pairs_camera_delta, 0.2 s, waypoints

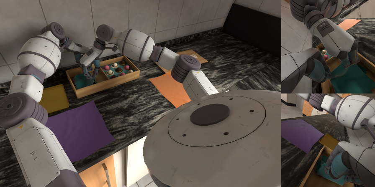R -278 -100 910, -7 72 69, -84 33 -43, 0, tips 23 49 151, 26 68 153, 9 55 79. L -334 -160 962, -8 71 70, -84 33 -43, 0, tips 21 -47 154, 25 -66 155, 9 -56 79. Base. Camera 662, 7 -72 -70

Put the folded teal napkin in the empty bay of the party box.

R: position x=+9 y=+4 z=+14 rotation rx=+0.0 ry=+0.0 rz=+0.0 thumb thumb_x=+1 thumb_y=+11 thumb_z=-4 index index_x=+1 index_y=-9 index_z=-3 middle middle_x=+0 middle_y=+0 middle_z=+0 | L: position x=+9 y=+5 z=+15 rotation rx=+0.1 ry=+0.0 rz=-0.1 thumb thumb_x=+2 thumb_y=-22 thumb_z=-8 index index_x=+3 index_y=+21 index_z=-8 middle middle_x=+0 middle_y=+0 middle_z=+0 | base forward=+0 left=+0 turn_left=+0.0
